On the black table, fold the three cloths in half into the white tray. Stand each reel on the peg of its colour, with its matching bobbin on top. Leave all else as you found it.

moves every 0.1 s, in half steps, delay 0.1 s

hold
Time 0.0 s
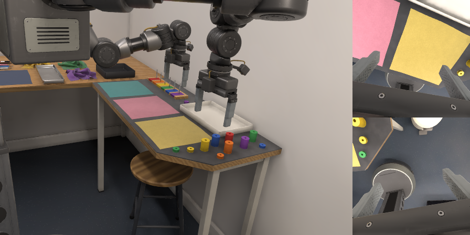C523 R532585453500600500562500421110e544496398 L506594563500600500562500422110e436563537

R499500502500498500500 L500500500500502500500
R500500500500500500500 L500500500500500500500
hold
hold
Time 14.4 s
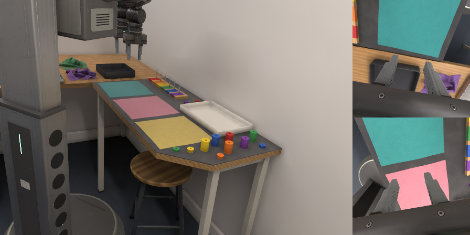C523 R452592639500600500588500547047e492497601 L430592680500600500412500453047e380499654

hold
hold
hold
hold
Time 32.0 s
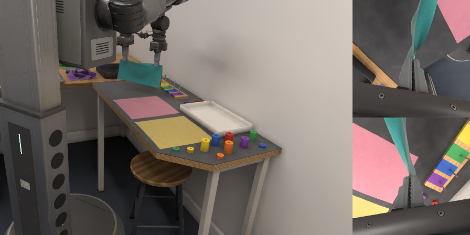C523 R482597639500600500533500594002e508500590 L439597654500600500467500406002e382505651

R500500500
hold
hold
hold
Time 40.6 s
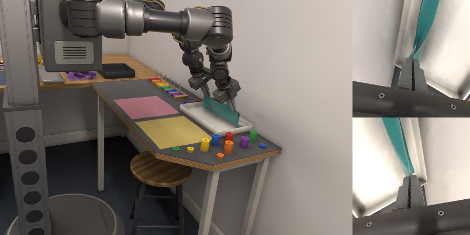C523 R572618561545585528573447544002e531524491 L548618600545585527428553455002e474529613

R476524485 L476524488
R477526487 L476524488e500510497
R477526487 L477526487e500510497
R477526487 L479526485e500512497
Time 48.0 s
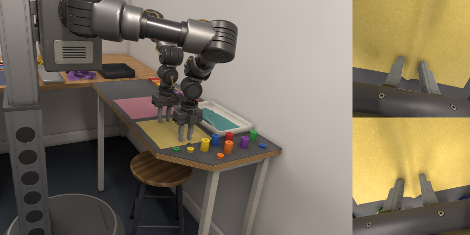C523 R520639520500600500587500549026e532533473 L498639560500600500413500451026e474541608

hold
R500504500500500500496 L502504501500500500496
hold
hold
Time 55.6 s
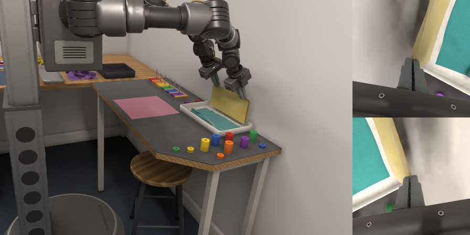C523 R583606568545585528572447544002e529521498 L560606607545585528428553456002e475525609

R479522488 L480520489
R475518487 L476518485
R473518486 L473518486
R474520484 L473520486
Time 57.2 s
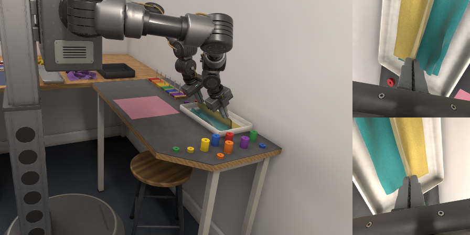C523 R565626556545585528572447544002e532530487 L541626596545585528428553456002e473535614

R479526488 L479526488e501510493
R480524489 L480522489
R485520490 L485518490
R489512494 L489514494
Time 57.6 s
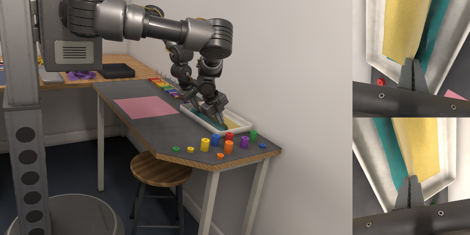C523 R560632554545585528572447544002e531533485 L536632593545585528428553456002e473537613

R493508496 L493508496
L496504499
hold
L500500500
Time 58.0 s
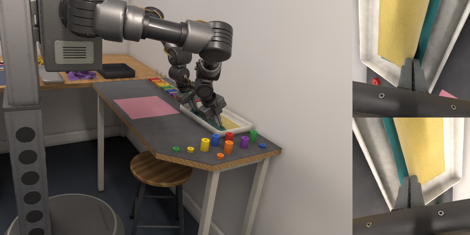C523 R559634553545585528572447544002e531535484 L535634592545585528428553455002e473539613

hold
R500500500500500500516 L500500500500500500516
hold
hold
hold
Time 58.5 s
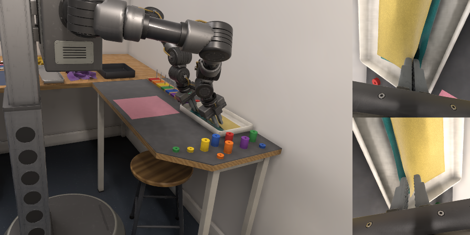C523 R559634553545585528572447544018e531535484 L535634592545585528428553456002e473539613

hold
hold
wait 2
R498496499 L498498499
R494492498 L495492496
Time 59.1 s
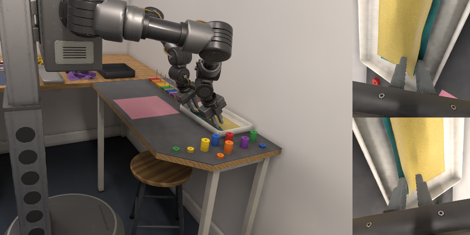C523 R559634553545585528572447544018e531535484 L535634592545585528428553455018e473539613

R493486496e503484497 L493484496
R489480494e501480498 L488478495
R484474492 L485472493
R480462486 L480462486
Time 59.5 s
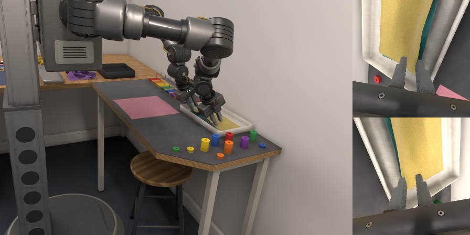C523 R557630552545585528572447544018e532532484 L533630591546585528428553456018e473537614

R477456484500500500503 L476456485500500500503
R479460488 L479460488
R484474492 L486474491
R493486496 L493488496
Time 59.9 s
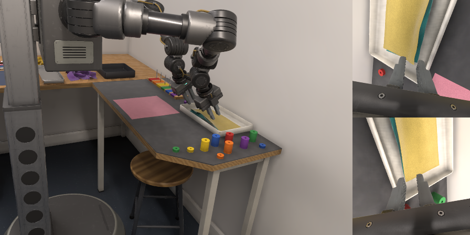C523 R552622549545585528572447544021e532526480 L528622588546585528428553456021e473531615

L498496499
hold
hold
hold
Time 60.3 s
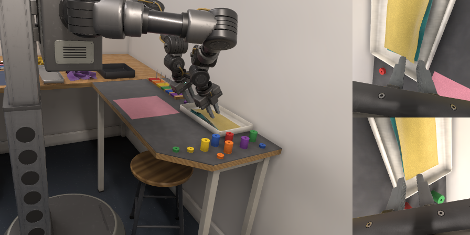C523 R552621549545585528572447544021e533525479 L528621588546585528428553456021e473530615

R500500500
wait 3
R491496505497500503515 L491498505499500504515
R480494509495500509500 L480494509495500509500
R463488519490502515500 L463488519490502515500
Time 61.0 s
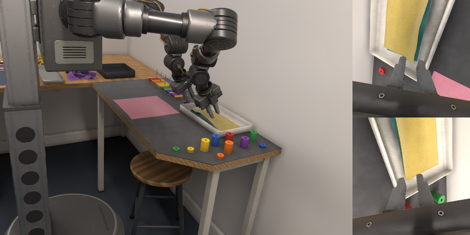C523 R551621549545585527573448544021e532525480 L527621588545585527427552455021e473530616

R450486526486502520500e491476555 L450486529488502521500
R439486533485500524500e490474562 L441488534485500524500e479474560
R435488535485500524500 L437490536485500524500
R434492533488502521500 L435494535487502523500
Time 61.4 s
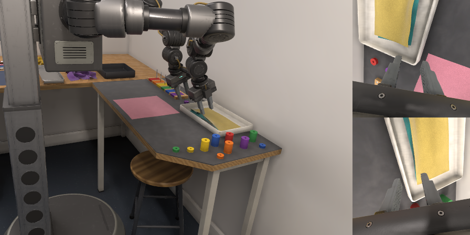C523 R541619554532593520579462548036e531520490 L518619593533593519421538452036e469526627

R431498534488502521500 L432498535488502521500
R428502537489500520500 L427502538489500520500
R426506540489500517500 L426504540490500518500
R423508540489500517500 L423508540490500518500
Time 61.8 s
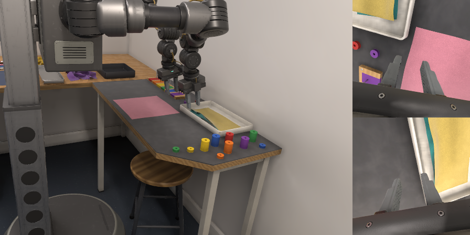C523 R527618561518598511584479550036e528520502 L503618601519598510416521450036e462524640

R423510540492500516500e475508562 L423510540492500516500e478504533
R424512538494502513500 L426512540493502515500e458502554
R425514537494502511500 L427514538493502512500
R424522538494500508500 L423522540495500509500
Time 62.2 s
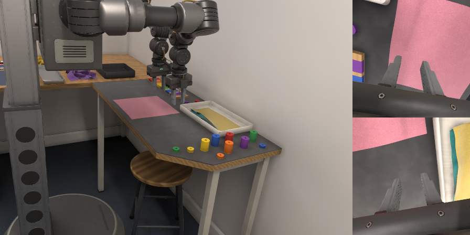C523 R510620570507600504586492550036e522522516 L487620609507600504414508450036e453524652

R422526542496498507500 L422528542496500507500
R420538540498500506500 L422540542496500505500
R430544538499500504500e458534554 L428544537496500505500
R446546528 L446544528
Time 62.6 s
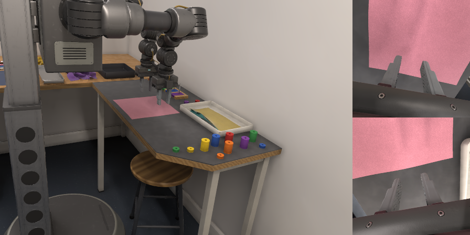C523 R493626578501600501586499550036e514529528 L470626618502600501414502450036e441530663

R468540517499500502500 L468540517
R485536506 L484536507
R497530500 L496528502
R501526498 L500524500
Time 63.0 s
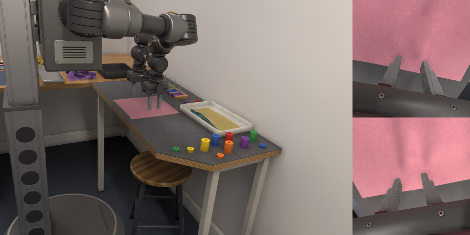C523 R485635582500600499586500551036e508536535 L462635622501600500414500450036e434536668

R500520500 L500520497
R500514500 L501514498
R500508500 L500508500
R500506500 L500506500
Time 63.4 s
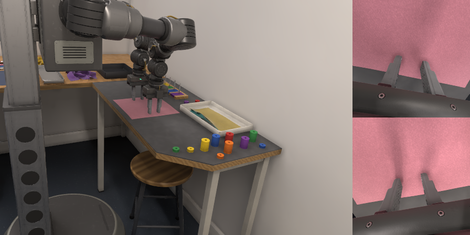C523 R485639582500600500586500551036e507539535 L462639622500600500414500450036e434539667

hold
hold
R500506500500500500495 L500506500500500500495
hold
hold
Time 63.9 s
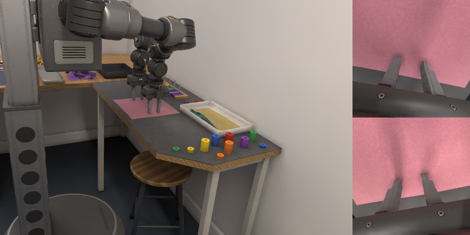C523 R485639582500600500586500551036e507539535 L462639622500600500414500450036e434539667

hold
hold
hold
R501504498500500500496 L502506501500500500496
hold
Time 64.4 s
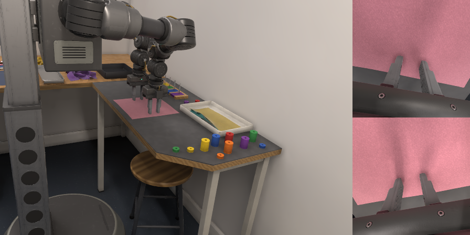C523 R485639582500600500586500551032e507539535 L462639622500600500414500450031e435539667

hold
hold
R503504500500500500497 L502506501500500500497
hold
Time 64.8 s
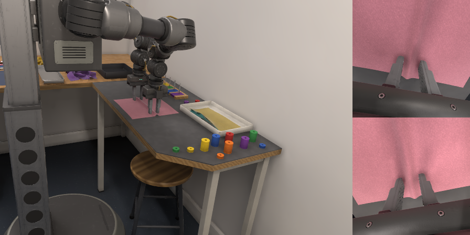C523 R485639582500600500586500551026e507539535 L462639622500600500414500450026e435539667

hold
hold
R502504501500500500496 L500504500500500500495
hold
hold
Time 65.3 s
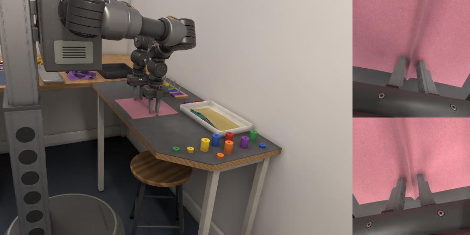C523 R485639582500600500586500551022e507539535 L462639622500600500414500449021e435539667

hold
R501504498500500500496 L500504500500500500497
hold
hold
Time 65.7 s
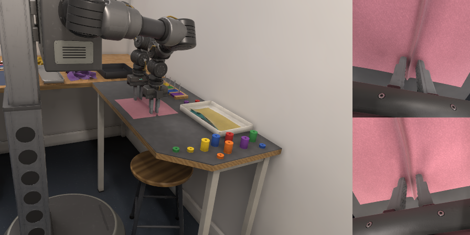C523 R485639582500600500586500551019e507539535 L462639622500600500414500449019e435539667

hold
R501504498500500500497 L502504501500500500496
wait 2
L500504500
R503504500497500500496 L500504500500500500497
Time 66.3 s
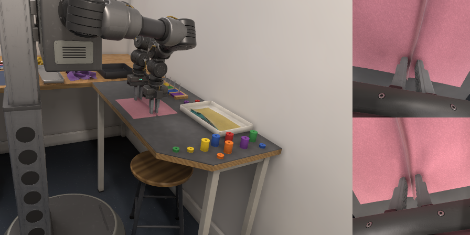C523 R485639582500600501586500551016e508539534 L462639622500600500414500449015e435539667

hold
R500504500500500500500
hold
R500504500500500500494 L500504500500500500494
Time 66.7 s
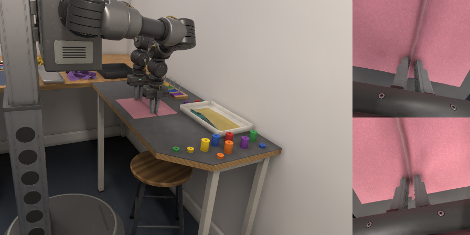C523 R485639582500600500586500551012e507539535 L462639622500600500414500449013e435539667

R500504500500500500494 L500504500500500500494
R500504500500500500495
hold
hold
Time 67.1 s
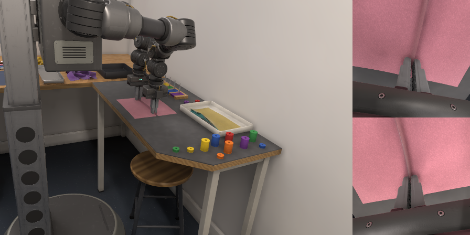C523 R485639582500600500586500551002e507539535 L462639622500600500414500449005e435539667

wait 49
R501502498
R501500498 L500500500
R500494500 L500496500
R500486500 L500488500500500500495
R500480500 L500480500
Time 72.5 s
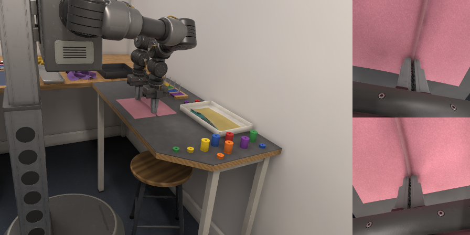C523 R485639582500600500586500551002e508539534 L462639622500600500414500449004e435539667

R500476500 L500474500e504474501
R501470498 L500470500e503472503
R501464498 L500466500
R500458500 L498460499
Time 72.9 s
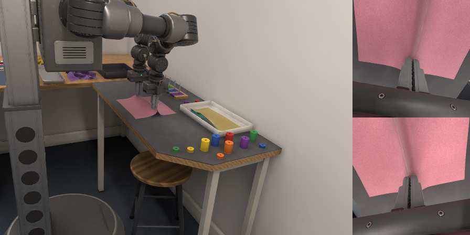C523 R485633582500600500586500551002e509535534 L462633622501600500414500449002e435535668

R498452499 L498452499
R498448499 L500446500
R500446500e504458498 L500446500
R500458500e503464500 L500458500
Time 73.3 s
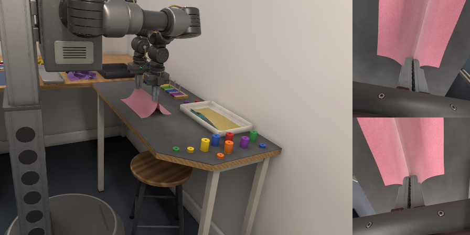C523 R485622582500600500586500551002e510529533 L462622622501600500414501449002e434528669

R500472500 L500472500
R500486500 L500486500
hold
hold
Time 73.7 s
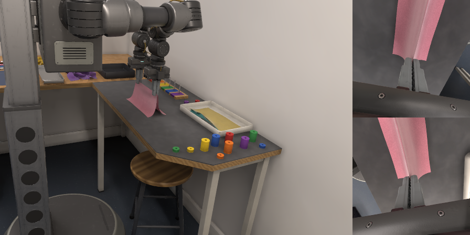C523 R485617582500600500586500551002e510523533 L462617622500600500414500449002e433523669

hold
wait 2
R498490499 L500490500
R501476498 L500476500
R504456498e498450499 L504456498e501456496
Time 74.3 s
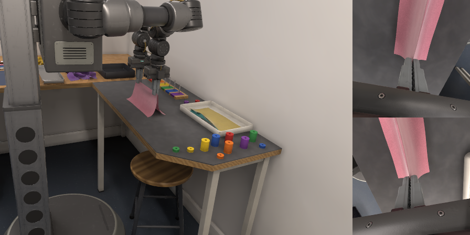C523 R485616582500600500586500551002e511523533 L462616622500600500414500449002e433522669

R507444498e496432499 L507444498e505432488
R510444498e499446492 L508444496e505436488
R514454496 L512454495
R526464490 L526464493
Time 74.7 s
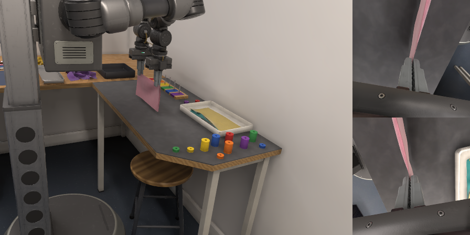C523 R487604582500600500586500551002e510512532 L463605621501600500414501449002e434511668

R540472486 L540472486
R551478480 L552478478
R560480474 L560480474
R567484472501500498500 L567482472501500498500
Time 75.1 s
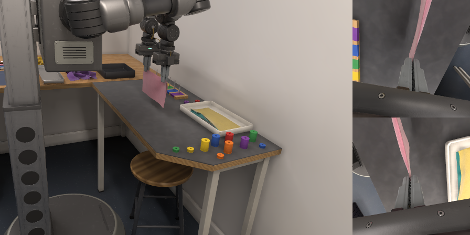C523 R496599579500600500586500551002e514507526 L472599618500600500414500449002e438506664

R569488474 L567488472503498497500
R564494475501500496500 L564494475
R560498477501500496500 L560498477501500496500
R559498479502500494500 L559498479502500494500
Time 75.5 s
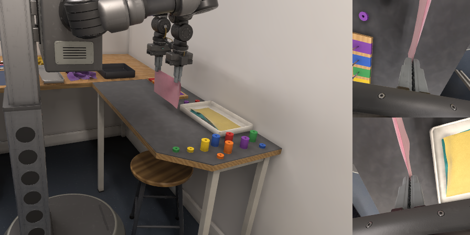C523 R510597573502600501586498551002e519505518 L487597613501600501414501449002e448505655

R562498479504500493500e514490467 L559498479504500493500e533494460
R562498479505500491500 L560498477505500491500
R562498479505500491500 L562498479506500489500
R561498480505500491500 L561500480506500489500
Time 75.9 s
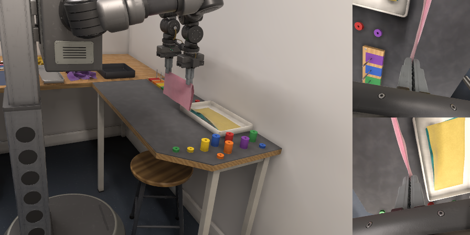C523 R523596569507600504586492551002e522503511 L500596608506600504414507449002e455504647

R564498483506498489500 L562498481506500489500
R564500483507498488500 L562498484506500489500
R562500484507500488500 L562500484506500487500
R561500486507500488500 L562500484506498487500
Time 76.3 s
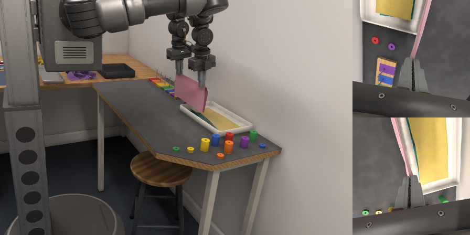C523 R537596565514599508584483551002e525504504 L513596605514599508415516449002e462505638

R564500488507500488500 L563500487507498488500
R567502488507500488500 L564502488509500486500
R567502488509500486500 L567504488510500485500
R567504491508500484500 L567504491508500484500
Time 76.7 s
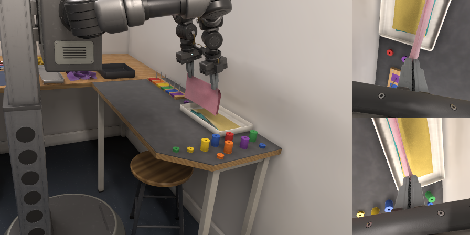C523 R551597563523596514583474550002e527505498 L527597602523596514418526450002e467507629

R568504494508500484500 L566504492508500484500
R565506499510500485500 L565506499508500484500
R563508503510500485500 L563508503508500484500
R559510507509500486500 L559510510509500486500
